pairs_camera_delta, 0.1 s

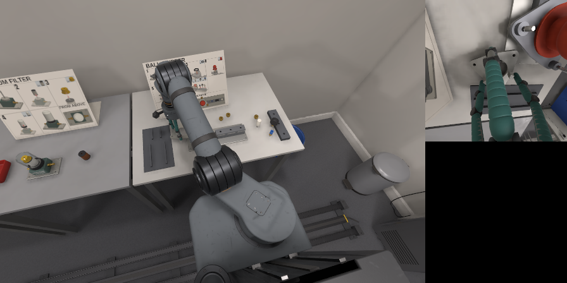R -169 -60 992, 7 57 82, 88 34 -32, 92. Camera 842, 0 -52 -85

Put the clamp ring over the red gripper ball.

position x=+0 y=+0 z=+0 rotation rx=+0.1 ry=-0.1 rz=+0.0 grip=-12
